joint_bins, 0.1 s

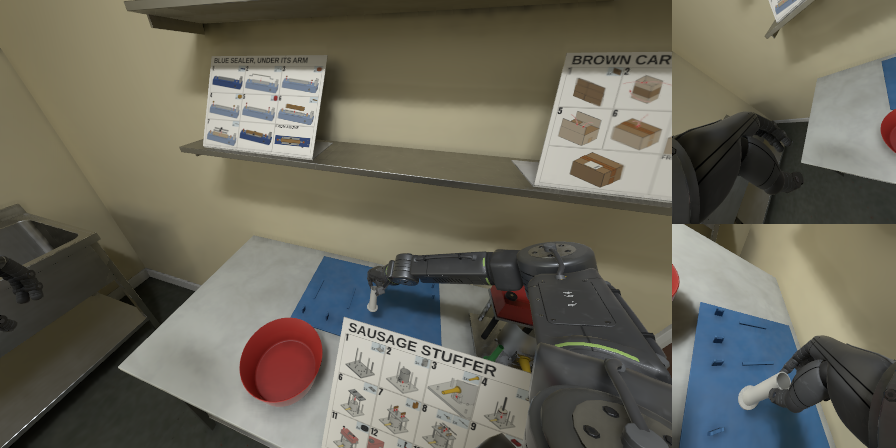R joints 72 66 -106 89 49 -27 49, 538 -375 201, 0 0 -100, 100 6 0, 9, tips 13 25 104, 13 55 105, 5 38 53, -9 36 47, -18 35 43. L joints 115 69 -93 118 79 -80 51, 492 269 552, -1 0 -100, -100 0 1, 36, tips 13 -15 104, 20 -64 106, 5 -64 105, -8 -34 55, -18 -33 50. Torso joints 936. Base. Head -25 35. Camera 134 -39 824, 74 -35 -57, -43 -90 0

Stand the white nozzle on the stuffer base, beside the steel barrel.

132 134 134 142 125 109 142 0 128 128 128 128 128 128 128 128 128 128 128 128 128 128 128 128 128 128 128 128 128 128 116 128 128 128 128 128 128 128 128 128 128 128 128 128 128 128 128 128 128 128 128 128
